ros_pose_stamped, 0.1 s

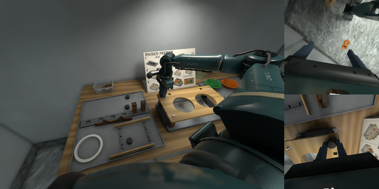R 417 -405 125, 0 -1 -100, 96 -28 0, 29. L 242 410 279, 1 0 -100, -98 -18 -1, 110. Base. Head -34 42. Camera 98 -46 538, 62 -41 -67, -56 -83 0
right_pose: {position: {x: 0.4173, y: -0.4052, z: 0.1253}, orientation: {x: 0.799, y: 0.601, z: -0.003, w: 0.001}}
right_gripper: {position: 0.0290}
left_pose: {position: {x: 0.2415, y: 0.4101, z: 0.2786}, orientation: {x: -0.767, y: 0.642, z: -0.003, w: 0.003}}
left_gripper: {position: 0.1100}
base: {forward: 0.0000, left: 0.0000, turn_left: 0.000}
head: {pan: -0.590, tilt: 0.733}

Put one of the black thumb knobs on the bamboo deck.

right_pose: {position: {x: 0.4176, y: -0.4054, z: 0.1244}, orientation: {x: 0.919, y: 0.394, z: -0.003, w: 0.001}}
right_gripper: {position: 0.0001}
left_pose: {position: {x: 0.2417, y: 0.4099, z: 0.2786}, orientation: {x: -0.767, y: 0.642, z: -0.003, w: 0.003}}
